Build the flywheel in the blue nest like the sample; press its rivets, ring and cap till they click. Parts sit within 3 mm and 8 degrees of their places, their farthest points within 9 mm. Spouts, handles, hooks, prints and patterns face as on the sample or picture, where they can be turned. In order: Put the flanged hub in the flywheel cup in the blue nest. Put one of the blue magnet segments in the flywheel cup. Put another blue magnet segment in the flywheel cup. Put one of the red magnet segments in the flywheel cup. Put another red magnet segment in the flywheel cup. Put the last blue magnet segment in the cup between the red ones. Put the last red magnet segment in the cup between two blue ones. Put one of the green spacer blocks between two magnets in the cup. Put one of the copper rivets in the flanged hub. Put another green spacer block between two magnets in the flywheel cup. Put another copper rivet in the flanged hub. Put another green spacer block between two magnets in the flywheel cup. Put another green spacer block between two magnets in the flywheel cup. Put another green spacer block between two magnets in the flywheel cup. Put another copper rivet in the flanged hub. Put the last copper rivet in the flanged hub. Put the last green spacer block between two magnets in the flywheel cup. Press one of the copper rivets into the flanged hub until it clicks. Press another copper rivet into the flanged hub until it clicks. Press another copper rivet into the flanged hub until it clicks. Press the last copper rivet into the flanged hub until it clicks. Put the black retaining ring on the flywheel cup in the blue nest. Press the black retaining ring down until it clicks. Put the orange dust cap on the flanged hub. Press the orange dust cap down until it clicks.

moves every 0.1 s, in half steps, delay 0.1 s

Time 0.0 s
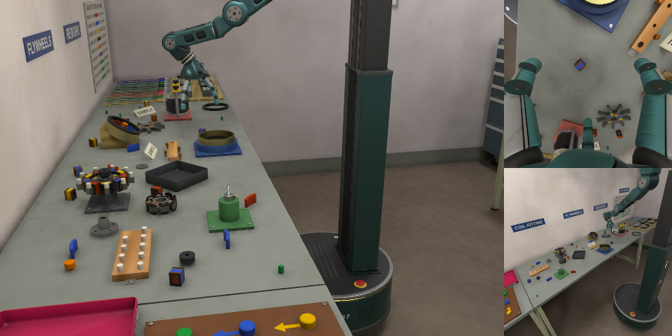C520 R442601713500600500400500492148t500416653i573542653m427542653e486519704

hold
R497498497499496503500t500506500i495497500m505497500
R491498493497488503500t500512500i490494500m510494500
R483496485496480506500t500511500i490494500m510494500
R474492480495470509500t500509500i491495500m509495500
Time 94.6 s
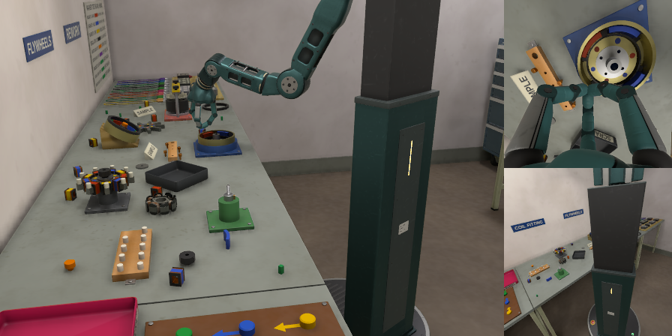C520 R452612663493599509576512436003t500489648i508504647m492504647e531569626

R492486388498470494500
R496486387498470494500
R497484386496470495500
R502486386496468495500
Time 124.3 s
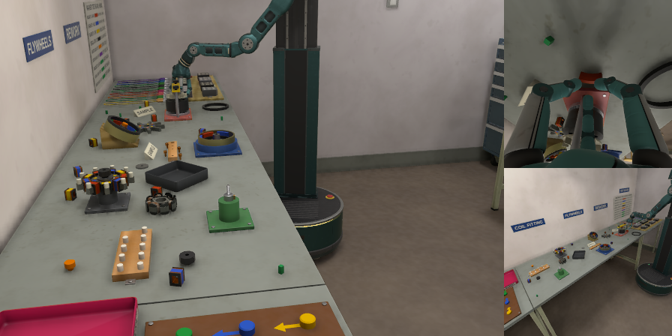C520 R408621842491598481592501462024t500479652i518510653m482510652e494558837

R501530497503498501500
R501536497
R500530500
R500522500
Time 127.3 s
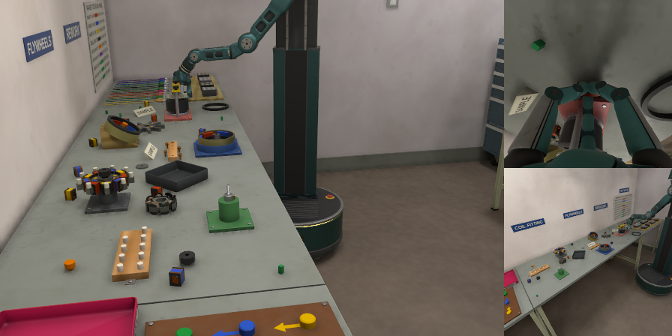C520 R408628841491598482593502462004t500493652i506503652m486508652e494558837

R500404500
R500386500
R501380497
R501386482499496498500
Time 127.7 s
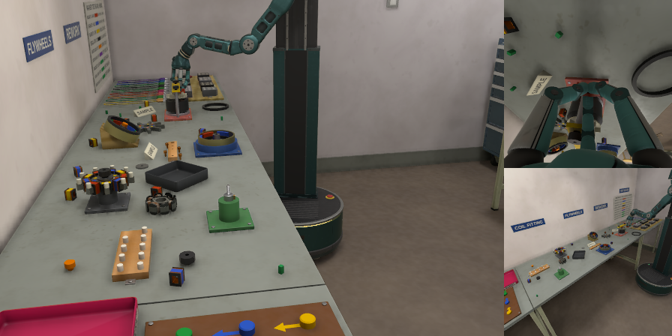C520 R408608841490598482593502462004t500493652i506503652m486508652e495559836

R501396456500492500500
R504416427502486499500
R507442404504482500500
R512466391504478500500
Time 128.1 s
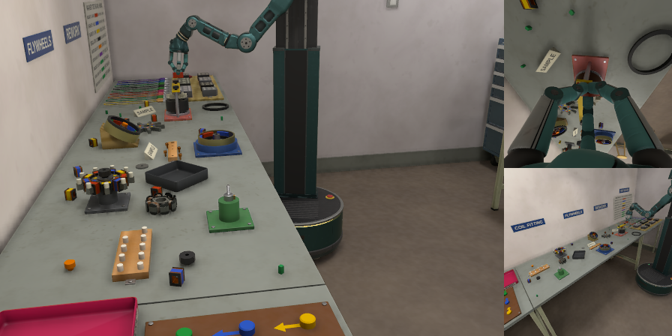C520 R409588831491598483595503469004t500493652i506503652m486508652e492557833

R519486386503478501500
R525496383503478501500
R529500384503478501500
R534498386503476503500
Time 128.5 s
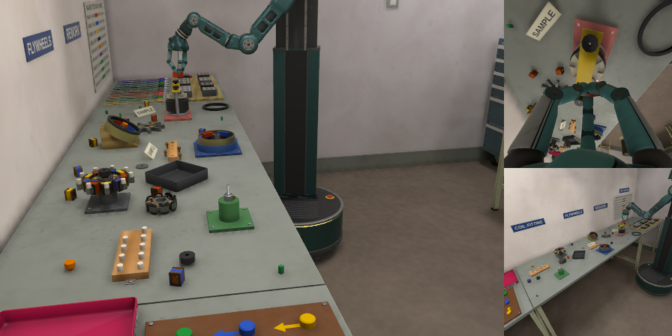C520 R413586807493598484599505484004t500493652i506503652m486508652e493557823

R539498388503476503500
R545498390503476501500
R550500392504478500500
R555498394504476500500
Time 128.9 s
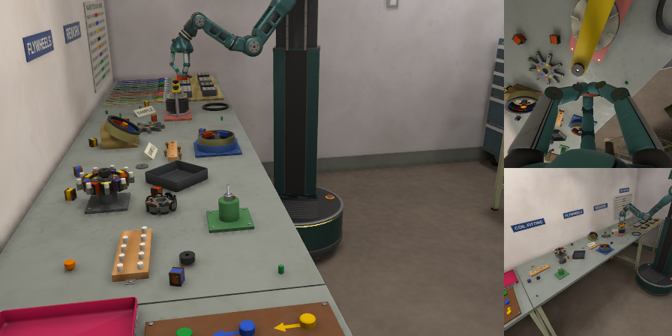C520 R421585784494599486600506501004t500493652i506503652m486508652e497559813

R559498397503476501500
R562498400503476501500
R567498402503476501500
R573498406502476499500
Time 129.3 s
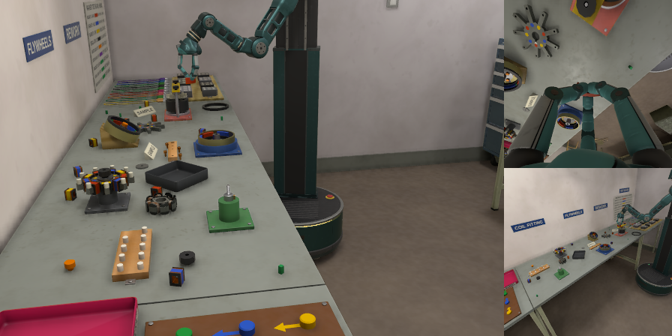C520 R433585763495599488598507518004t500493652i506503652m486508652e503560804

R579498410502476499500
R583498413503476501500
R587500418503476501500
R589500423504476498500
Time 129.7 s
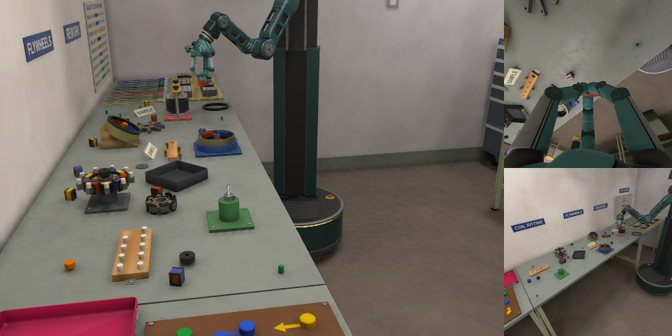C520 R450585744496599490593507535004t500493652i506503652m486508652e510561796

R591498427504476498500
R594496430502474499500
R601498436502474499500
R603498441502476499500
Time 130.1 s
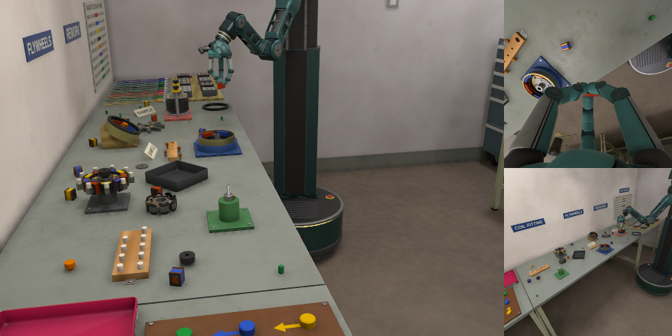C520 R469585729498600492586506551004t500493652i506503652m486508652e518561790

R605498445502476499500
R607498450502474499500
R610500458504474498500
R613500463504474498500
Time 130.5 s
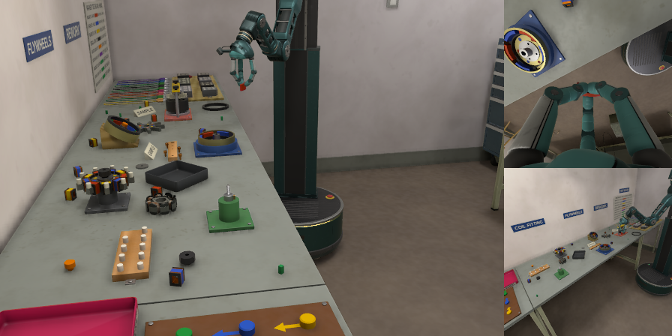C520 R492584718500600493575505566004t500493652i506503652m486508652e527562785

R614498467502474499500
R615498473502474499500
R615498480501476497500
R616498486501474497500
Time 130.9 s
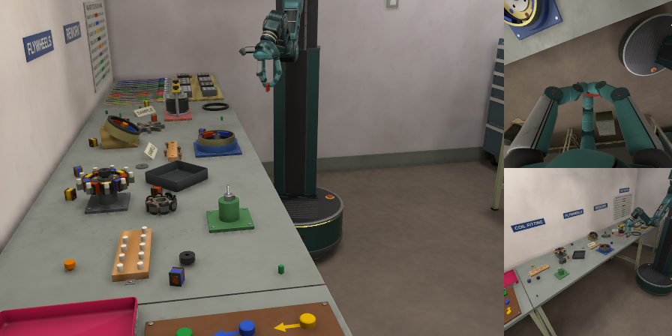C520 R515584712501600496561503579004t500493652i506503652m486508652e536562783

R618498491503474497500
R618498498503474497500
R618498502501474497500
R617498509501474497500
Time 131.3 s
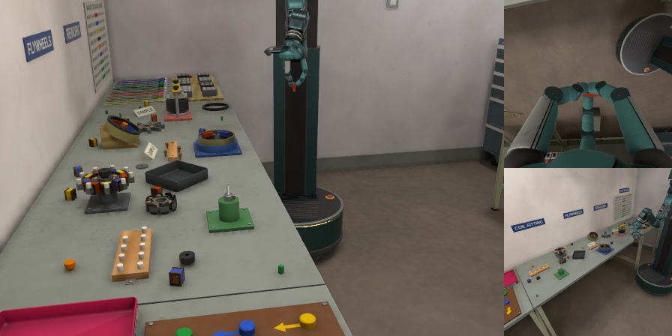C520 R540584710503600497546501589004t500493652i506503652m486508652e546563782

R617498516503474497500
R616498523503472497500
R614498528501472497500
R612498535501474497500
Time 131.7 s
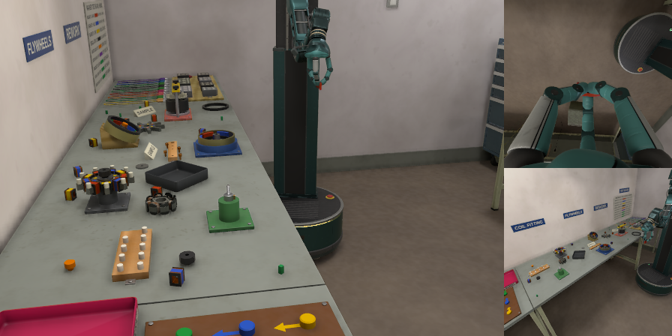C520 R564584714504600500527499596004t500493652i506503652m486508652e555563784

R612498539503474497500
R608498545503472497500
R604498552501472497500
R603498559501472497500
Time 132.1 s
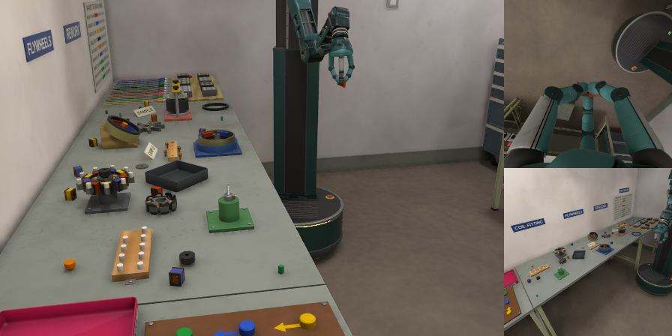C520 R587583722505600502508498600004t500493652i506503652m486508652e564564787

R600498562502472495500
R596498568502472495500
R592498574502472495500
R587498578502472495500
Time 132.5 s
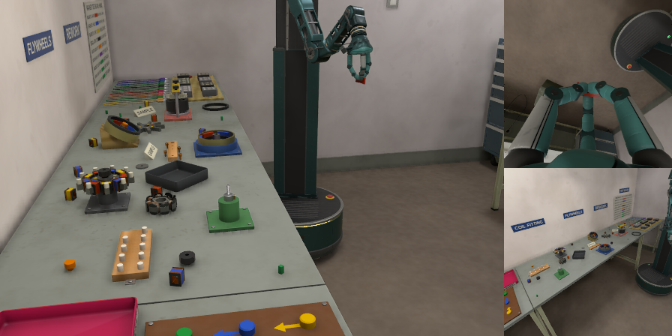C520 R608583736507600503488497599004t500493652i506503652m486508652e571565793

R583498582500472496500
R578498587500472496500
R572498593502472495500
R567498598502470495500
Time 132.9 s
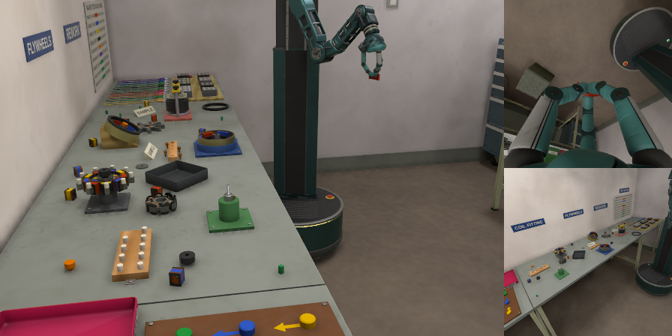C520 R625583753509599505468498595004t500493652i506503652m486508652e577567801

R562498600502470495500
R556498602500470496500
R550498607500470496500
R544498609502470495500
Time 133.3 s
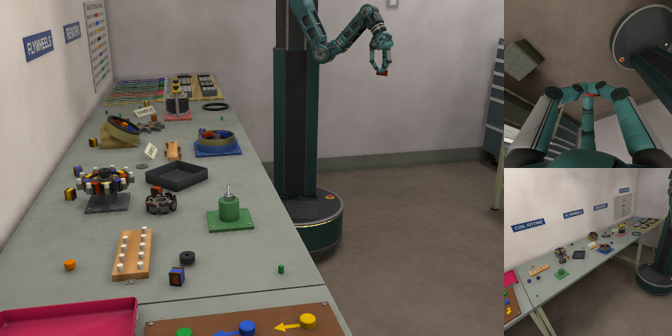C520 R638582774511599508448499586004t500493652i506503652m486508652e580568809

R537498613502472495500
R530500613501470493500
R524498614500470494500
R516518600500474496500
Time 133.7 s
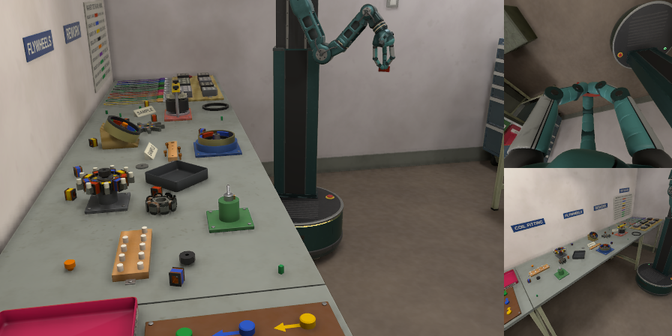C520 R646582798513599510431501573004t500493652i506503652m486508652e580570818

R509554572501482497500
R503590538501490497500
R499608513
R499602503
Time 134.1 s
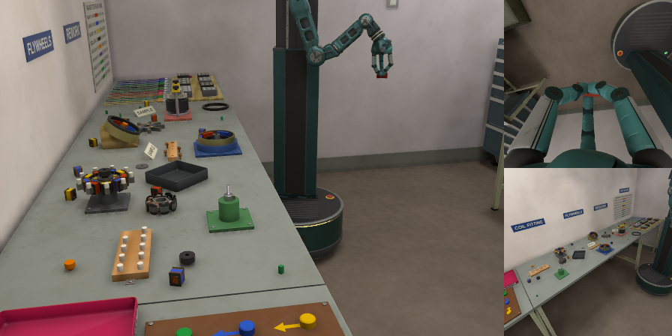C520 R647595811513599511423503564004t500493652i506503652m486508652e573573825

R499580498502500499500
R499548498
R499520498
R500504500
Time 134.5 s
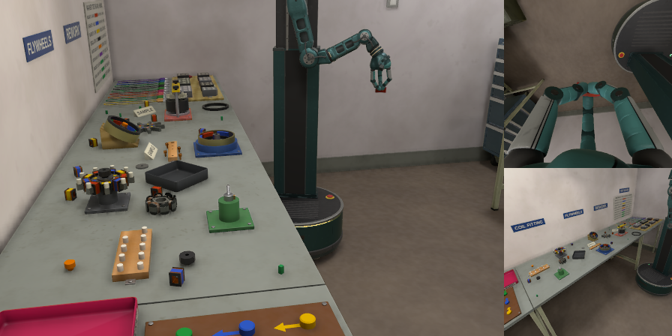C520 R647609811513598512423502564004t500493652i506503652m486508652e565575826

hold
hold
B501500498
B504500493
B510500484
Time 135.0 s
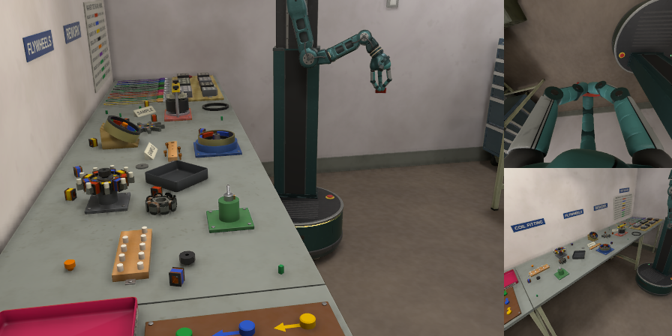C520 R647609811513598512424503564004t500493652i506503652m486508652e565575826

B515500474
R498500494 B520499465
B525499458
R498500496 B530499451
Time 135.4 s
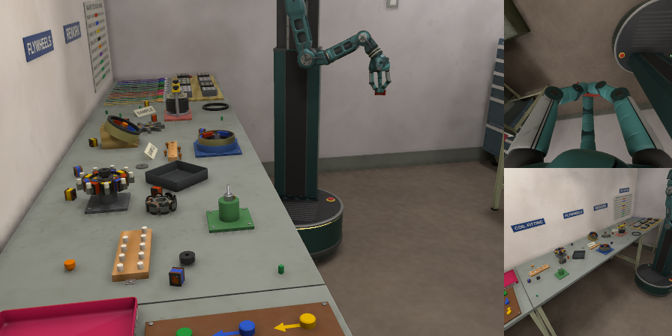C520 R643609797514598511429503570004t500493652i506503652m486508652e562575820

B534498444
B537498436
B541497432
B545497428
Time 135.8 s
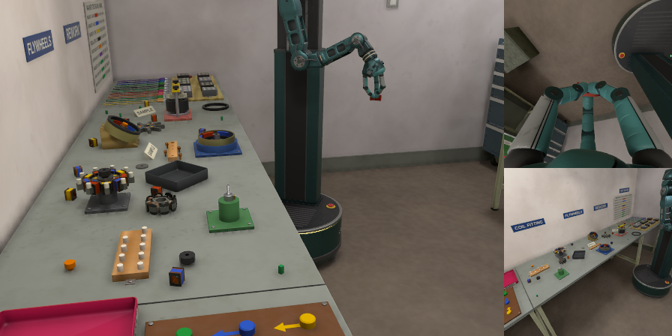C520 R630609768516598508441502581004t500493652i506503652m486508652e555575805

B547497423
B549496419
R497498499 B550496416
B552496415
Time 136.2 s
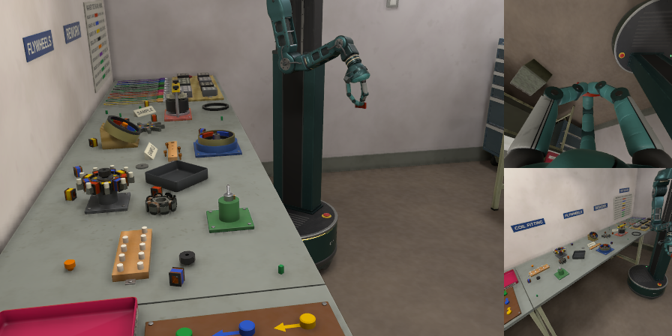C520 R604610733517598505461502592004t500493652i506503652m486508652e540575787

B553496414
B553495413
B552495414
B551496417
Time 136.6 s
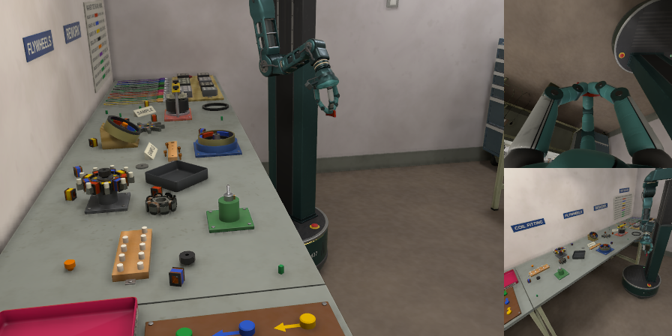C520 R567609702518598500486502599004t500493652i506503652m486508652e519575770

B549496422
B547496423
B545496426
B542497432
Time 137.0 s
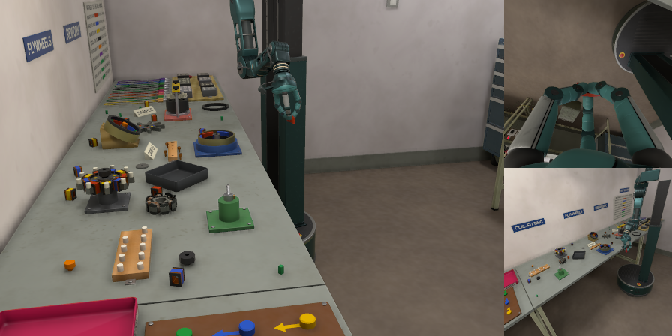C520 R527609682518598496509502600004t500493652i506503652m486508652e496575760

B538497439
B534497445
B530498451
B525498460
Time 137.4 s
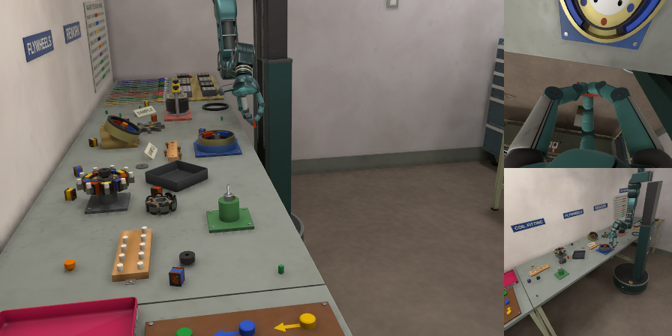C520 R494609674517598493527502596004t500493652i506503652m486508652e476575756

R504500500 B521498467
B516499474
B511499483
B505499491
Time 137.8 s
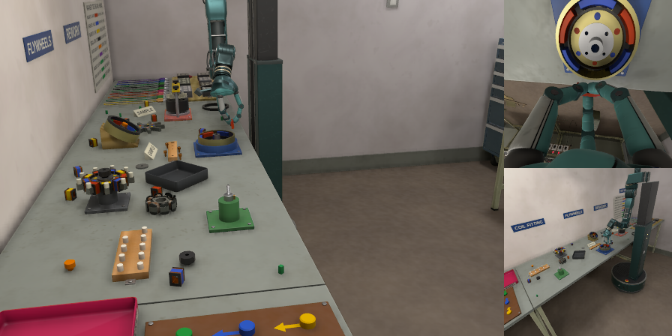C520 R477609672516598492535502594004t500493652i506503652m486508652e465575755

hold
hold
hold
hold
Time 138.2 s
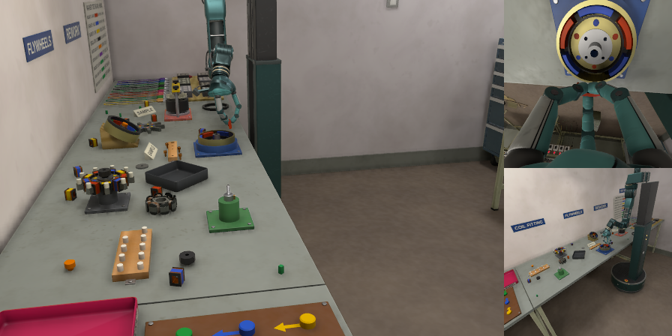C520 R476609672516598491536502593004t500493652i506503652m486508652e464575755

hold
hold
hold
R503500501
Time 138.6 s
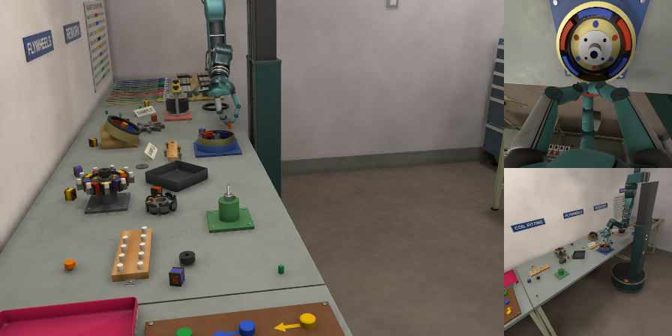C520 R475609672516598491536502593004t500493652i506503652m486508652e463575755

hold
hold
R498510505 B500500500
R498518510
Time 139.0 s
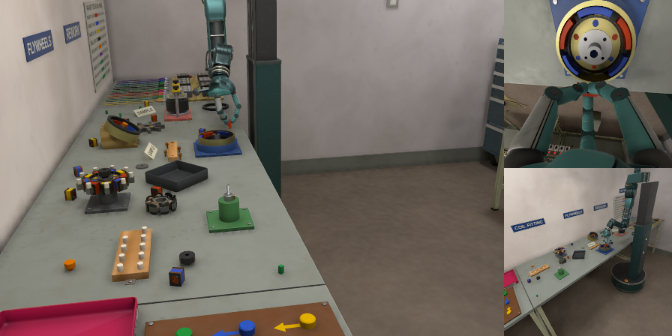C520 R476609672516598491536503593004t500493652i506503652m486508652e464575755

R498516510
hold
hold
hold
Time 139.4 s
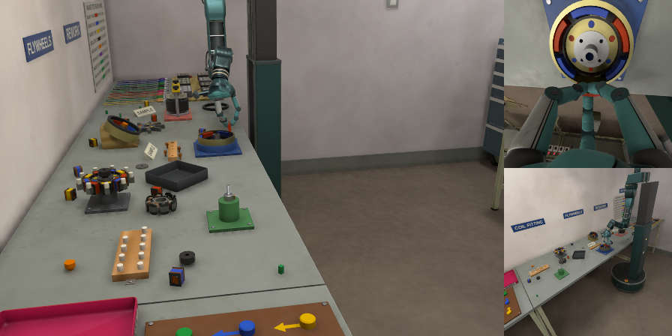C520 R475612673516598491536502593004t500493652i506503652m486508652e463576757

hold
R502508499
R502516499498500501500
R503522501
R503522501
R504522500
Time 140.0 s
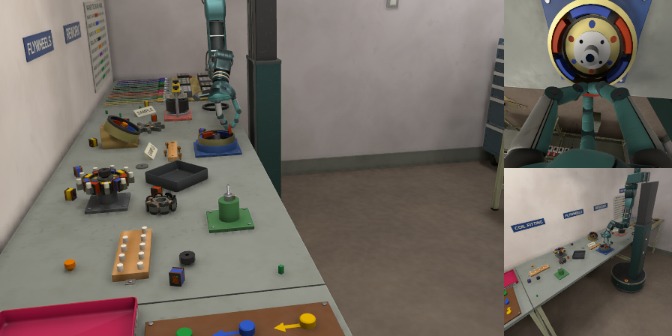C520 R476615673515598491536503593004t500493652i506503652m486508652e463576758

R504518500
R503514501
R503508501
R503504501
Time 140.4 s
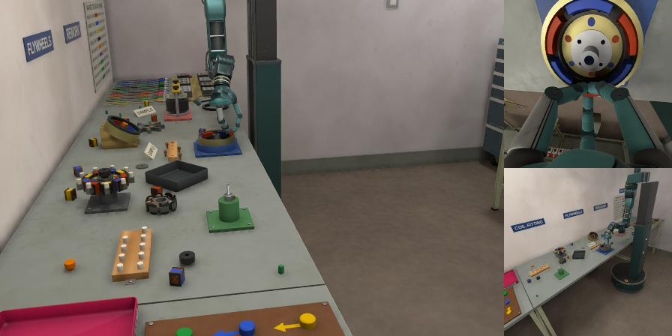C520 R476619673515598491536503593004t500493652i506503652m486508652e463576759

hold
hold
hold
Rt500505497i491495494m509495496
Rt500497499i500500498m503498498
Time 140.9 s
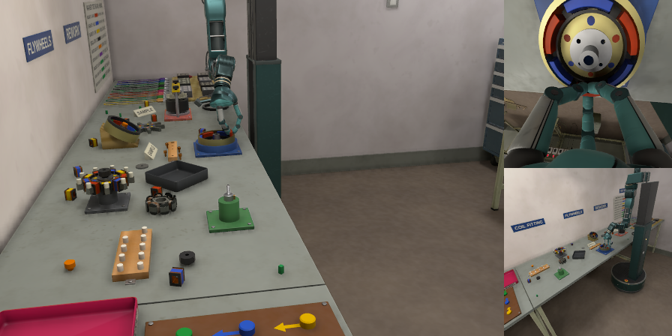C520 R477619673515598491536503593004t500493652i506503652m486508652e463576759

Rt500487500i511506500m496502500
Rt500485501i514508501m494503501
Rt500486501i514508501m494504501
Rt500494501i508505501m496502501
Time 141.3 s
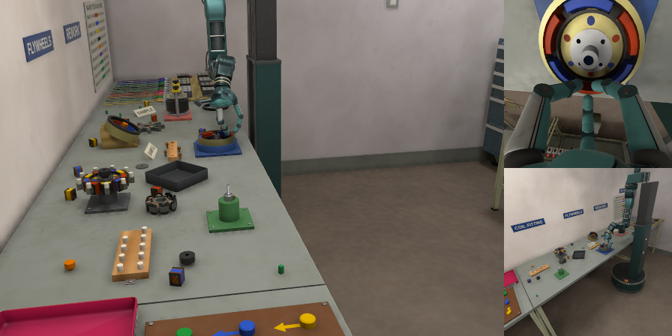C520 R477619673515598491536503593023t500479652i516509652m482510652e463576759

Ri503502500
Rt500501500
R500498500502500499500
R500492500504500500500
R504486500507498501500
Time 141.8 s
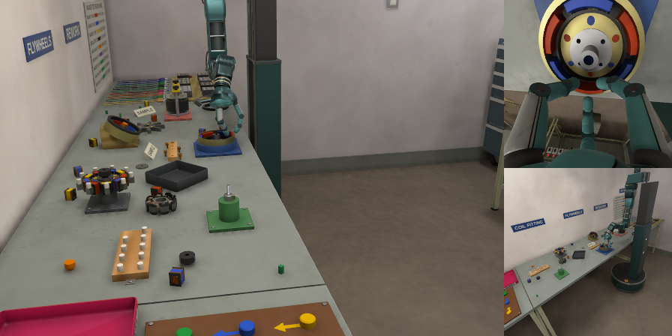C520 R477619673516598491536503593031t500476652i521512652m479512653e463576759

R509484501510498502500
R513488499512498502500
R515494500512498503500
R513502501510498502500
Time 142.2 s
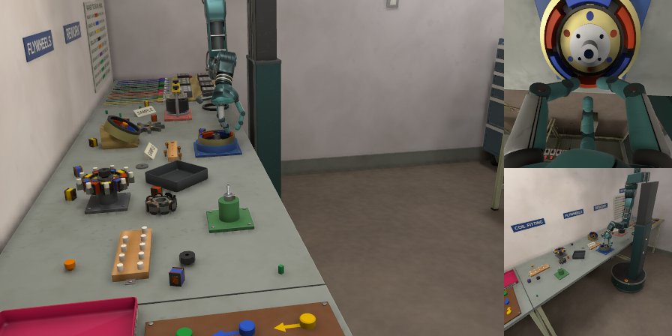C520 R478617674514599497535497594031t500477652i521512652m479512653e464575755

R509512501
R504516500502500499500
R501514502
R500510500
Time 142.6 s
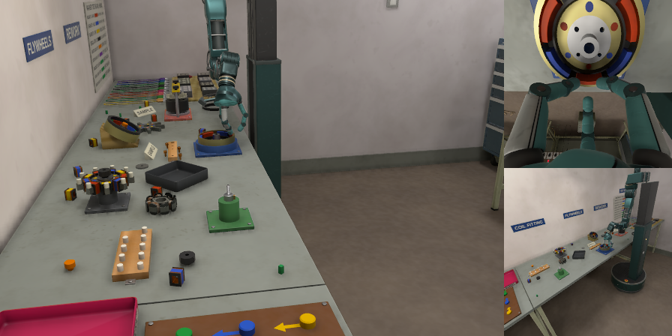C520 R480618674513599502534493594031t500476652i521512652m479512653e465575752

R500510500i500500501
R500508500
hold
hold
